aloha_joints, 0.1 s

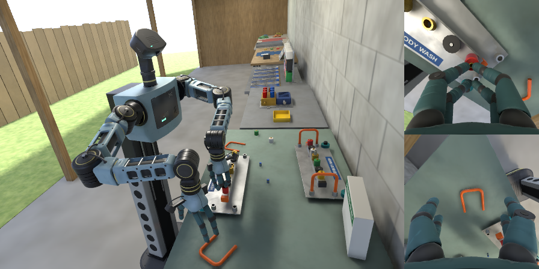R joints 53 73 -51 97 -99 94 45, 459 -417 1020, 0 1 -100, -91 42 0, 112, tips 18 -65 131, 19 65 131, -19 65 131, -19 -65 131. L joints 84 -11 -102 68 -92 78 43, 416 -131 950, 0 0 -100, 80 -60 0, 3, tips 18 8 131, 19 -11 131, -19 -7 131, -19 8 131. Torso joints 783. Base. Camera 797 -918 1607, -44 79 -43, 89 43 -12
[1.463, -0.186, -1.780, 1.193, -1.606, 1.353, 0.748, 0.03, 0.018, 0.008, 0.131, 0.019, -0.011, 0.131, -0.019, -0.007, 0.131, -0.019, 0.008, 0.131, 0.922, 1.282, -0.891, 1.694, -1.734, 1.634, 0.779, 1.00, 0.018, -0.065, 0.131, 0.019, 0.065, 0.131, -0.019, 0.065, 0.131, -0.019, -0.065, 0.131, 0.783, 0.000, 0.000, 0.000]

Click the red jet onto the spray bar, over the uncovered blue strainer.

[1.434, -0.199, -1.799, 1.158, -1.615, 1.333, 0.731, 0.00, 0.018, 0.005, 0.130, 0.019, -0.006, 0.129, -0.019, -0.002, 0.129, -0.019, 0.003, 0.129, 0.925, 1.274, -0.892, 1.683, -1.737, 1.637, 0.774, 1.00, 0.019, -0.064, 0.131, 0.019, 0.064, 0.131, -0.019, 0.065, 0.131, -0.019, -0.065, 0.131, 0.782, 0.000, 0.000, 0.000]
